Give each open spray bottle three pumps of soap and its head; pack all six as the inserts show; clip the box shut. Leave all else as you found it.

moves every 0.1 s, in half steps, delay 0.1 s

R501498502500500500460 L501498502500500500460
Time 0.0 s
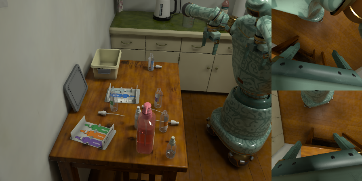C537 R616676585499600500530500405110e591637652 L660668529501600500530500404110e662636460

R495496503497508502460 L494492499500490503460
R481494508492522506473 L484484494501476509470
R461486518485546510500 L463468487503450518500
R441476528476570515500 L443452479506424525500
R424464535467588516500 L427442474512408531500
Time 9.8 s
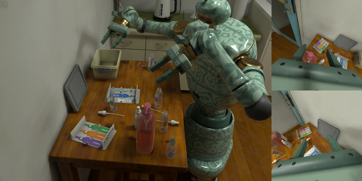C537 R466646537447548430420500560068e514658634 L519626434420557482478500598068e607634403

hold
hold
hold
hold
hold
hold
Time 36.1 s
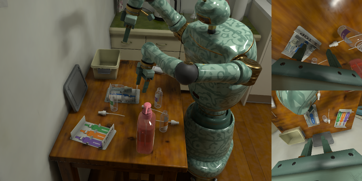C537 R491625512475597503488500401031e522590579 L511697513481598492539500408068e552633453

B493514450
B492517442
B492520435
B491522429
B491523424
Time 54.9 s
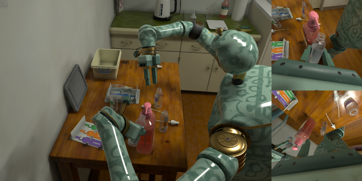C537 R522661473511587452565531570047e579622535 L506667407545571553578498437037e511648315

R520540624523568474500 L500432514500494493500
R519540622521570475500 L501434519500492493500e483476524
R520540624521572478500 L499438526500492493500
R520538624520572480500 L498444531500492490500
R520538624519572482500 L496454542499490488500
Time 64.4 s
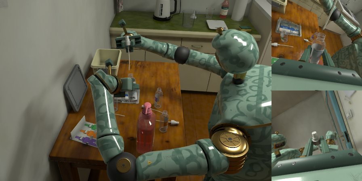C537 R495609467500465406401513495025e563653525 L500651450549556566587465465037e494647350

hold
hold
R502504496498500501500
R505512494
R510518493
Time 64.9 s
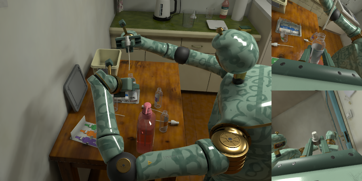C537 R495610466500465406401513495025e563654525 L500651450549556566587465465037e494647350

R512520496
R510530490
R506540478
R503556466
R504564460e504534495
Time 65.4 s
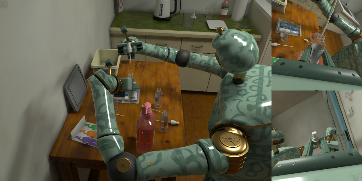C537 R497617464500464407401512495025e565659526 L500651450549556566587465465037e494647350

R503560463
R505546472
R504526482
hold
hold
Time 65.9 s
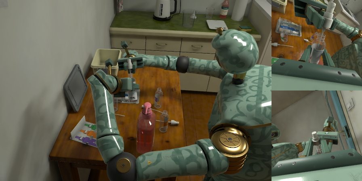C537 R498630456500464407401512495025e566667525 L500651450549556566587465465037e494648350

hold
hold
hold
hold
R499506496499496491500
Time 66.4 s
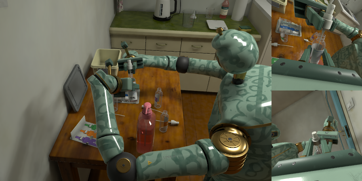C537 R498630456500464407401512495025e566667525 L500651450549556566587465465037e494648350

R497512492496490483500
R499514491493488480500
R499512491494490482500
R501510492496494488500
R504506495
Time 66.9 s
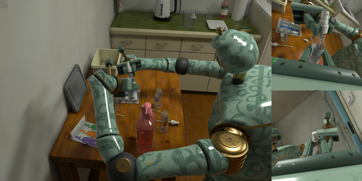C537 R497633454502461408404526487025e565669522 L500651450549557566587465465037e494648350

R508502497
R510498497502500499500
R510500497504504499500 L502498499500494503500
R508502497506512498500 L500498500499488506500
R505502497508516494500 L497498500500482510500
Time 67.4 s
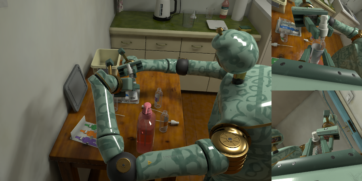C537 R498634453501461408405527488025e566669524 L501651450548557566588466466037e494647350

R505502497509518491500 L496496501498478511500
R502502496509520489500 L494496499497474512500
R503502498510522486500 L494496499498474514500
R503502498511522485500 L496496501498474514500
R503500500510520486500 L497496500497476512500
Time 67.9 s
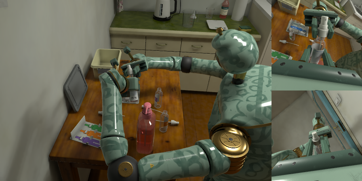C537 R498634453479470407407537509025e575669533 L500652450528563572596476484037e495644345

R503500500507516493500 L496496498497480510500
R502504499506514501500 L496498498499484508500
R500506497505510511500 L496498498501494502500
R501506494503504518500 L499498498502504496500e500496497
R501506494501498519500 L500496500503508493500e500498500
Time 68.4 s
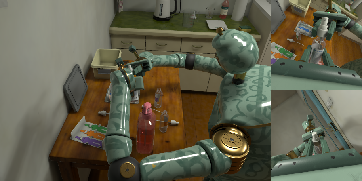C537 R498635453468474409410537522025e578668535 L500652450516566574598482495037e496643343

R502502499499496516500 L500498500501510494500
R503500498498494511500 L502496499502508496500
L503496500502506496500
R503500498501500502500 L502496499502500499500
R502500499502506499500 L503496500501494502500
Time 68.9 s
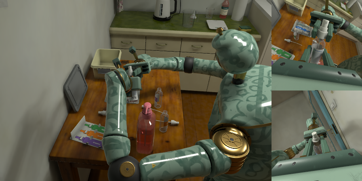C537 R497636452472470409406527520025e576672532 L500652450523565573597478489037e496643344

R502500499500506497500
L500496500501496502500
hold
hold
hold
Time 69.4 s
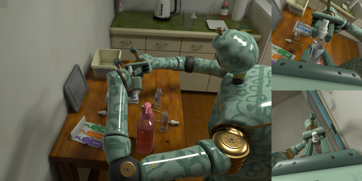C537 R497635453469471409407528523025e577671533 L500651450520565573598480491037e496642343

R503500498501500502513
hold
hold
R502498499500500500500
R500498500506498498500
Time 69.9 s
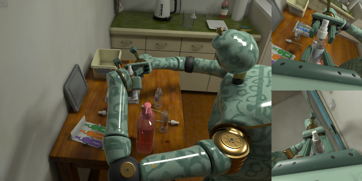C537 R498636452469471409407527523038e577672533 L500651450520564574598480492037e496642343

R500498500515494497500
R502498499531488495500
R502500499549480492500
R503500500561474493500e467370494
R504502502566468497500
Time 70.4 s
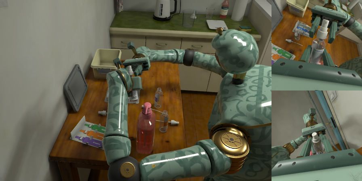C537 R497636452477492403406526520038e574658535 L500651450520564574598480492037e496642343

R506502501568464503500
R506502501569460510500 L502500499
R506502501568454520500
R506502501567446531500
R506500501561440545500
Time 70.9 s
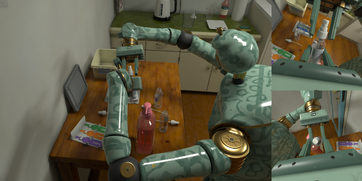C537 R498637453506550413401513500038e562628521 L500651450520564574598480492037e496642343

R504498502550434555500
R501500502536438553500
R501500502519452540500
R502500499507470524500
R502500499503486510500
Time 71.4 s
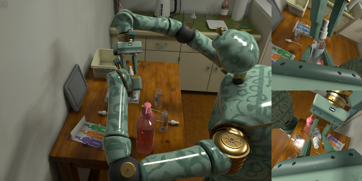C537 R498637454513583445415481451038e558613504 L500651450520564574598480492037e496642343

R502500499
hold
hold
R501502502500500500483
R502506503499504498500
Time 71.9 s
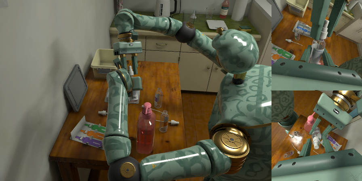C537 R498637454512584447419478446038e558612503 L500651450520564574598480492037e496642343

R502504503502520489500
R501502502505538477500
R500500500511562460500
R502502499512582447496
R503502500512592442500e506488501
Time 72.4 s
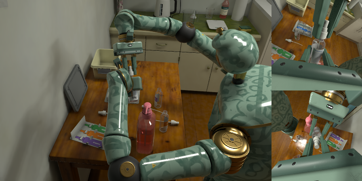C537 R498638454512584447406493468024e558613504 L500652451520565574598480492037e496642343

R501502502514592441500
R502500499514592441500
R502500499514594441500
R503502500514592441500
R503502500514592441500
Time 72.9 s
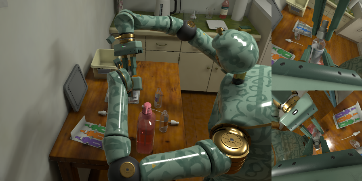C537 R498638454512584446422542547024e559610504 L500652450520565574598480491037e496642343

R502502499514592441500
R502500499514594441500
R502500499514594441500
R502500499514592441500
R502500499514592441500e507484490
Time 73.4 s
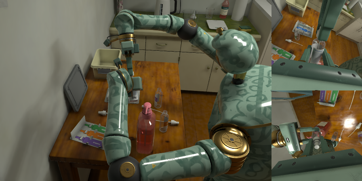C537 R498638454512584446510553584024e560609503 L500651450520565574598480491037e496642343

R502500499514592441500
R503500498514592443500
R503500498514592443500
R503500498512592442500
R500500497512592442500
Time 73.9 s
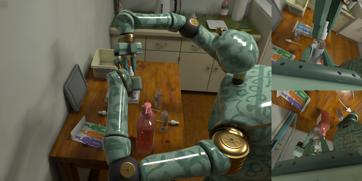C537 R498639454512584447588516545024e561605501 L500651450520565574598480491037e496643343

R500500497512592442500
R500500497512592442500
R500500497512592442500e506484484
R500500497514592443500
R500500497515592442500e504494495
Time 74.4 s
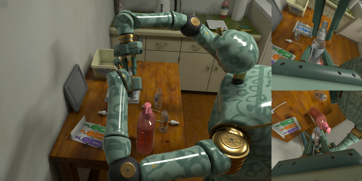C537 R498639454513583446586464465024e562602498 L500651450520564574598480491037e496643343

R502500499514590443500
R500502500511574453500
R500502500508554467500
R499500498506530484500
hold
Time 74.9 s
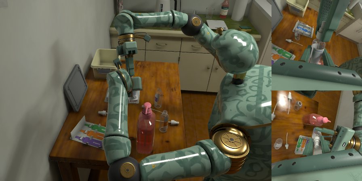C537 R498639454513583446522445419024e562601496 L500651450520564574598480492037e496643343

hold
hold
R500500500498480514510
R500500500495456531509
R500500500491430546500
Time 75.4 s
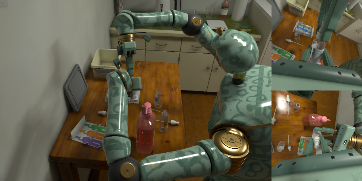C537 R498639454513584447522445419033e562601496 L500651450520564574598480492037e496643343

R502500499488410558500
R502498499487400564500
R502498499486400567500
R501498502486400567500
R501500502487400564500
